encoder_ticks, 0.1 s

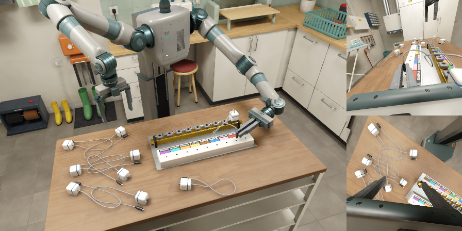R joints 8 128 -30 127 114 -55 16, 349 -540 244, 0 0 -100, 0 100 0, 128. L joints 60 10 -63 41 -46 70 -97, 719 -92 92, -15 -96 -24, -99 15 -1, 11. Torso joints 771. Base. Camera 1255 -900 949, -63 47 -62, 63 77 -5
2140,3505,1711,3491,3341,1427,2234,128,2727,2158,1334,2509,1519,2847,950,11,771,0,0,2048

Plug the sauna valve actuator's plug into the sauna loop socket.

2139,3505,1712,3491,3342,1426,2235,128,2726,2150,1334,2489,1519,2855,939,0,772,0,0,2048
